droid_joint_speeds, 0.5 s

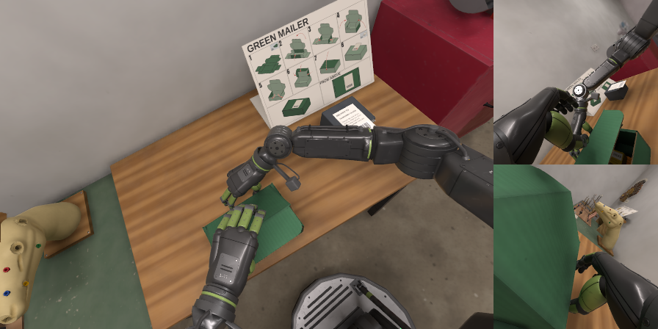R joints 65 18 -73 65 99 -51 -49, 554 33 58, 3 17 -98, 16 97 18, 63, tips 14 11 125, 23 89 126, 6 89 126, -9 40 60, -21 39 54. L joints 101 63 -116 135 -6 -18 92, 415 63 233, 37 -49 -79, -48 63 -61, 56, tips 15 -11 125, 21 -82 125, 4 -82 125, -13 -83 121, -28 -85 109. Torso joints 424. Base. Camera 291 74 729, 46 -15 -88, -58 -80 -17

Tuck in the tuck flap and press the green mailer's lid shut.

[-0.01, 0.01, 0.00, 0.01, 0.00, 0.00, 0.00, 0.20, 0.000, -0.010, -0.002, -0.001, 0.005, -0.002, 0.000, 0.004, -0.002, 0.000, 0.002, 0.005, -0.002, 0.000, 0.003, -0.51, -0.04, 0.18, 0.00, -0.38, -0.15, 0.06, 0.42, 0.000, 0.000, 0.000, 0.000, 0.000, 0.000, 0.000, 0.000, 0.000, 0.000, 0.000, 0.000, 0.000, 0.000, 0.000, 0.000, 0.000, 0.000, 0.000]
